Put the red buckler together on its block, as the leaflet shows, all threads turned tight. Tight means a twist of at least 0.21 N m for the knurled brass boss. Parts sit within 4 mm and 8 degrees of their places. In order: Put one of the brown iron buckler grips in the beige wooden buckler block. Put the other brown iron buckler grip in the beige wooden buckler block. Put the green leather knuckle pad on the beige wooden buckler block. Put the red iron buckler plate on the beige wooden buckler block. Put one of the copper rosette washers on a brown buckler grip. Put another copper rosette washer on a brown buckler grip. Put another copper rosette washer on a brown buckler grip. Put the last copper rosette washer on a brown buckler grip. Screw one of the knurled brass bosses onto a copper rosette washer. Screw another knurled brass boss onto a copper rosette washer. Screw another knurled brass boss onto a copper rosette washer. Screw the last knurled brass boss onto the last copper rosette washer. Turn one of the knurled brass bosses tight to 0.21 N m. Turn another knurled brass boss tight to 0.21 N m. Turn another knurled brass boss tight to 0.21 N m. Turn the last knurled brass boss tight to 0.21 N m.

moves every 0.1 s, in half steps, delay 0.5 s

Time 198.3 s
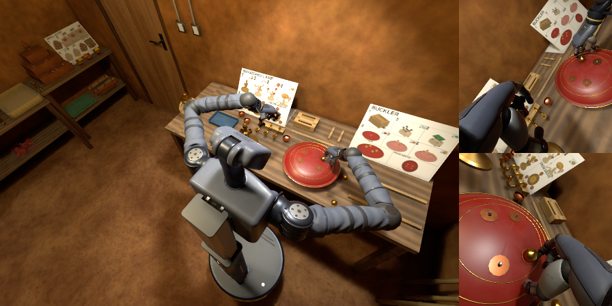C553 R608766428500600501480499598028t515519624i513583626m506543575r490540566l478539560e617705326 L528713457500600500411500455029t516483607i517423608m506456574r490460566l479461560e431686469

R469502505
R478500514i500502501
R484500521i500503501
R491498524i499506501
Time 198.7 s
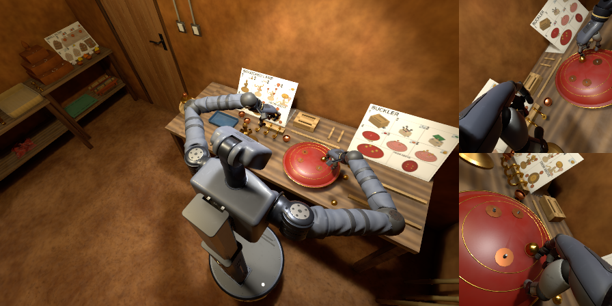C553 R608766423500600501482499598024t515519624i514575625m506543574r490540566l478539560e617704321 L529713457500600500411500455029t516483607i517423608m506456574r490460566l479461560e431686469

R498500528i499508501e498498528
R509500528i498508501e499494526 L499500502
R518500524i498509501
R528500515i498509500
